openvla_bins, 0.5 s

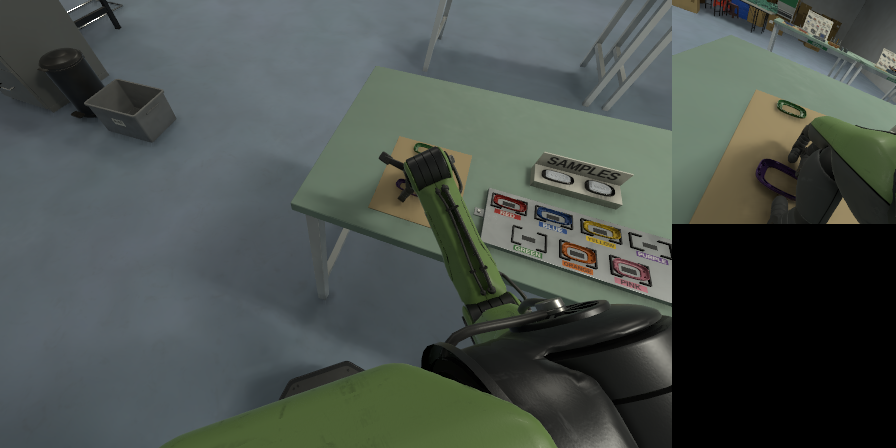R 187 -91 749, -14 44 88, 59 -68 44, 28, tips 16 17 107, 16 77 108, 6 44 75, -10 40 66. Base. Camera 582, 0 -54 -84

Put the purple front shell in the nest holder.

128 128 128 128 128 128 35 130 138 128 129 120 128 128 127 128 128 128 128 128 128 128
